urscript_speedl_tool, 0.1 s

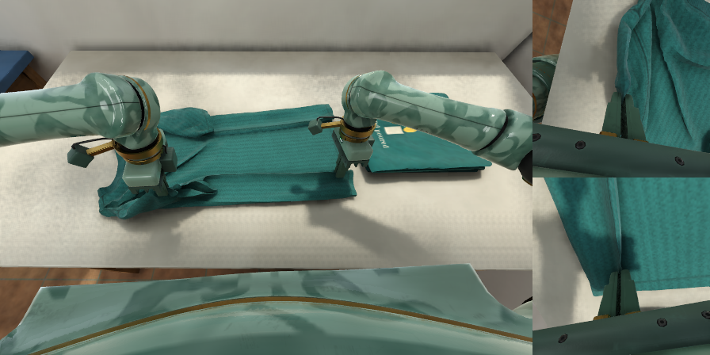R 192 477 268, 2 97 -22, -8 22 97, 2. L -223 410 189, -14 98 -13, -15 10 98, 4. Base. Camera 1310, 0 89 47, 100 0 0

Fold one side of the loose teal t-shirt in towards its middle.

speedl(in_tool([0.002, 0.024, -0.010, 0.12, 0.01, -0.04]), a=5) # right
rq_move(253) # right
speedl(in_tool([0.041, 0.066, -0.055, 0.17, -0.06, -0.07]), a=5) # left
rq_move(251) # left
set_base([0.000, 0.000, 0.00])
